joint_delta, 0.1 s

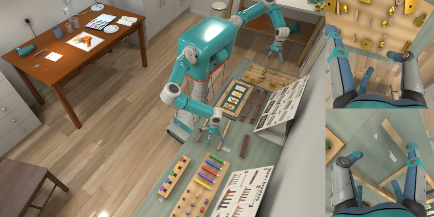R joints 56 84 -75 106 87 -67 -71, 399 -441 44, -1 0 -100, -27 96 0, 93, tips 0 -54 124, 77 0 122, 0 52 124, -77 0 122. L joints 72 94 -76 124 -84 76 -62, 359 391 160, 0 0 -100, -29 -96 0, 45, tips 0 29 123, 96 0 109, 0 -29 123, -96 0 108. Torso joints 464. Base. Camera 738 -1179 1246, -46 44 -77, 73 69 -4

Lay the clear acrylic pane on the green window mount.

R512513510510514483497485t500510500i500500500m500485500r500500500 L500500500500500500500501t500500500i501500499m500501500r500500500 B500500500
